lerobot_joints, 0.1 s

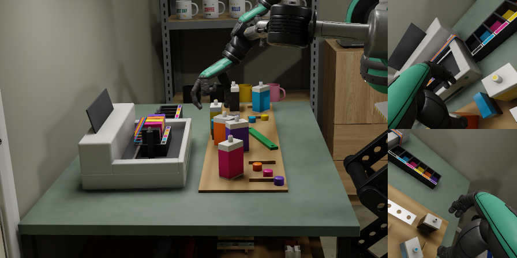R joints 58 110 -40 118 96 -58 17, 430 -433 244, -1 0 -100, 100 0 -1, 63, tips 15 8 124, 23 86 126, 6 86 125, -10 40 66, -22 39 59. L joints 106 -2 -103 77 62 -86 84, 540 -98 122, -2 19 -98, -100 -8 0, 63, tips 15 -8 124, 24 -86 125, 6 -86 125, -10 -40 66, -22 -39 60. Torso joints 226. Base. Camera 433 1466 528, 10 -95 -29, -99 -9 -4
{"right_j1.pos": 58.0, "right_j2.pos": 110.0, "right_j3.pos": -40.4, "right_j4.pos": 118.4, "right_j5.pos": 96.3, "right_j6.pos": -58.3, "right_j7.pos": 17.3, "right_grip.pos": 66, "right_thumb_x.pos": 14.8, "right_thumb_y.pos": 7.8, "right_thumb_z.pos": 124.2, "right_index_x.pos": 23.4, "right_index_y.pos": 85.8, "right_index_z.pos": 125.8, "right_middle_x.pos": 6.0, "right_middle_y.pos": 85.7, "right_middle_z.pos": 125.0, "right_ring_x.pos": -9.7, "right_ring_y.pos": 40.1, "right_ring_z.pos": 65.9, "right_little_x.pos": -21.7, "right_little_y.pos": 39.5, "right_little_z.pos": 59.2, "left_j1.pos": 105.9, "left_j2.pos": -2.4, "left_j3.pos": -102.9, "left_j4.pos": 77.2, "left_j5.pos": 62.2, "left_j6.pos": -85.6, "left_j7.pos": 84.1, "left_grip.pos": 65, "left_thumb_x.pos": 15.1, "left_thumb_y.pos": -8.0, "left_thumb_z.pos": 124.1, "left_index_x.pos": 24.2, "left_index_y.pos": -86.1, "left_index_z.pos": 125.3, "left_middle_x.pos": 5.8, "left_middle_y.pos": -85.5, "left_middle_z.pos": 125.5, "left_ring_x.pos": -10.1, "left_ring_y.pos": -40.3, "left_ring_z.pos": 65.9, "left_little_x.pos": -21.7, "left_little_y.pos": -38.7, "left_little_z.pos": 59.6, "t1.pos": 225.6, "forward.pos": 0.0, "left.pos": 0.0, "turn_left.pos": 0.0}

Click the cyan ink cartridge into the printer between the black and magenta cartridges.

{"right_j1.pos": 58.1, "right_j2.pos": 110.0, "right_j3.pos": -40.2, "right_j4.pos": 118.5, "right_j5.pos": 96.4, "right_j6.pos": -58.5, "right_j7.pos": 17.4, "right_grip.pos": 65, "right_thumb_x.pos": 14.7, "right_thumb_y.pos": 8.1, "right_thumb_z.pos": 124.2, "right_index_x.pos": 23.9, "right_index_y.pos": 86.3, "right_index_z.pos": 125.8, "right_middle_x.pos": 5.5, "right_middle_y.pos": 85.8, "right_middle_z.pos": 125.0, "right_ring_x.pos": -9.7, "right_ring_y.pos": 40.5, "right_ring_z.pos": 65.7, "right_little_x.pos": -21.3, "right_little_y.pos": 39.5, "right_little_z.pos": 58.6, "left_j1.pos": 100.8, "left_j2.pos": -5.3, "left_j3.pos": -99.6, "left_j4.pos": 75.2, "left_j5.pos": 56.9, "left_j6.pos": -89.3, "left_j7.pos": 84.3, "left_grip.pos": 66, "left_thumb_x.pos": 15.1, "left_thumb_y.pos": -7.6, "left_thumb_z.pos": 124.9, "left_index_x.pos": 24.1, "left_index_y.pos": -87.1, "left_index_z.pos": 125.3, "left_middle_x.pos": 5.9, "left_middle_y.pos": -86.6, "left_middle_z.pos": 125.5, "left_ring_x.pos": -10.1, "left_ring_y.pos": -40.4, "left_ring_z.pos": 65.9, "left_little_x.pos": -21.5, "left_little_y.pos": -38.7, "left_little_z.pos": 59.7, "t1.pos": 224.9, "forward.pos": 0.0, "left.pos": 0.0, "turn_left.pos": 0.0}
